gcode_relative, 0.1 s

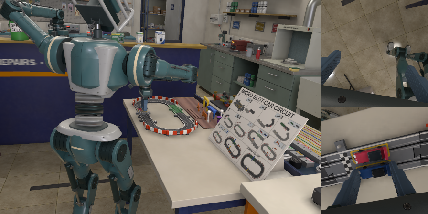R 418 -82 19, 0 0 -100, 83 56 1, 49. L 326 445 320, 0 0 -100, 0 -100 0, 110. Base. Camera -1078 -675 581, 90 29 -33, 33 -94 6

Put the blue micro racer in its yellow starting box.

T1 G91 G1 X0.1 Y-0.1 Z-0.9 A0.0 B0.0 C0.0 S37.9
